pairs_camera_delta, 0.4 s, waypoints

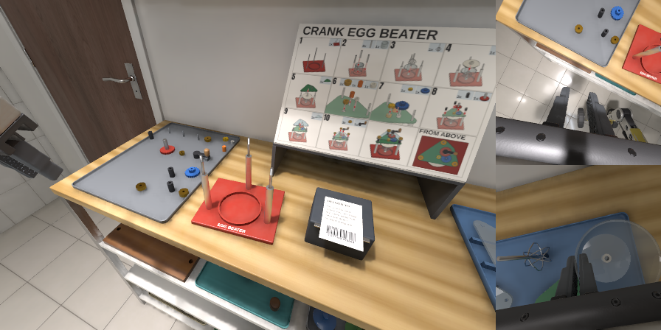R 788 153 327, 17 47 86, 92 23 -31, 5. L -306 7 309, 5 55 83, 99 9 -12, 27. Base. Camera 419, 0 -80 -60

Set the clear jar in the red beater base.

R: position x=-32 y=-33 z=-50 rotation rx=+0.1 ry=-0.5 rz=-0.4 grip=-5 | L: position x=+0 y=+0 z=+0 | base forward=+0 left=+0 turn_left=+0.0
